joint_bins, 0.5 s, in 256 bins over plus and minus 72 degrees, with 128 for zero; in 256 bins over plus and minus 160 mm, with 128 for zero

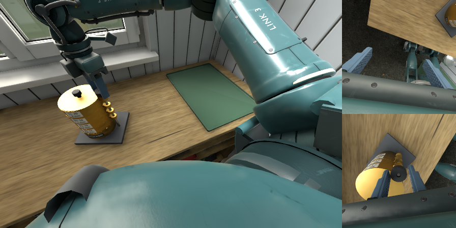R joints 113 11 -106 82 -66 83 133, 475 -6 1009, 0 0 -100, -92 -39 0, 39. L joints 143 67 -108 104 -62 115 -140, 355 349 1157, 0 0 -100, 0 -100 0, 110. Torso joints 350. Base. Head -31 51. Camera 95 -39 1273, 55 -32 -77, -51 -86 0

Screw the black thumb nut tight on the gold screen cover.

121 130 138 129 119 134 31 91 128 128 128 128 128 128 128 255 128 128 128 128 128 128
